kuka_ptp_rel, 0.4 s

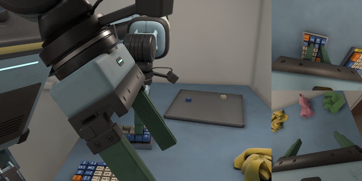R joints -24 146 61 79 -71 55 18, 690 -207 210, 52 22 -83, 39 -92 1, 110. L joints 141 44 -106 121 -80 81 99, 435 180 48, 0 0 -100, 43 -90 0, 22. Torso joints 341. Base. Camera 805 -443 363, -50 82 -28, 85 52 1

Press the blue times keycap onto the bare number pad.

L: PTP_REL {A1 -0.07, A2 0.05, A3 0.01, A4 -0.19, A5 -0.01, A6 0.01, A7 -0.24}
L: GRIP(0.3)
